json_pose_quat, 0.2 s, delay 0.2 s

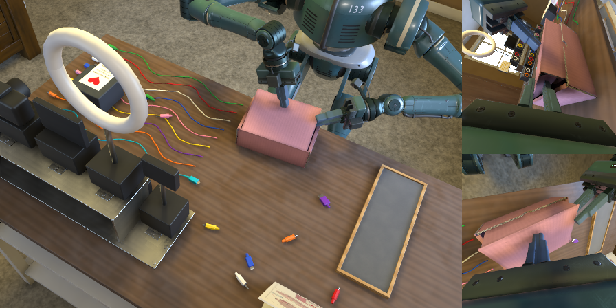R 435 -16 127, 8 37 -92, -3 93 37, 0. L 426 94 102, 59 -78 -18, -29 0 -96, 18. Base. Camera 1312 189 1007, -57 -23 -79, -44 89 6
{"right": {"position": [0.435, -0.016, 0.127], "rotation": [0.044, -0.009, 0.981, 0.190], "gripper": 0.000}, "left": {"position": [0.426, 0.094, 0.102], "rotation": [0.133, -0.327, 0.695, -0.627], "gripper": 0.018}, "base": [0.000, 0.000, 0.000]}

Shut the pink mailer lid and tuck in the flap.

{"right": {"position": [0.435, -0.016, 0.125], "rotation": [0.045, -0.008, 0.981, 0.188]}, "left": {"position": [0.427, 0.131, 0.105], "rotation": [0.122, -0.337, 0.697, -0.621]}}
